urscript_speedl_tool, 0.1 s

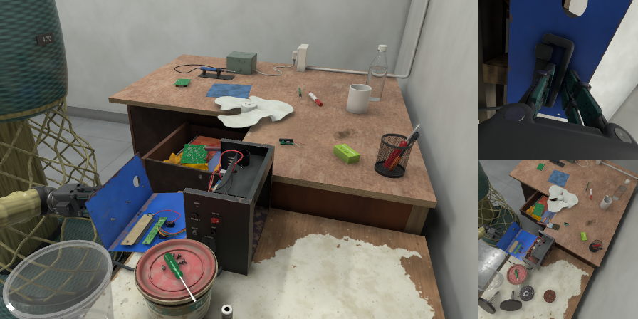R -333 571 760, 95 -21 -24, -20 -98 6, 24. Camera 639, 1 50 86, 100 -2 0

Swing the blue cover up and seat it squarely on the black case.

speedl(in_tool([0.000, 0.000, 0.000, 0.00, 0.00, 0.00]), a=5)
rq_move(208)
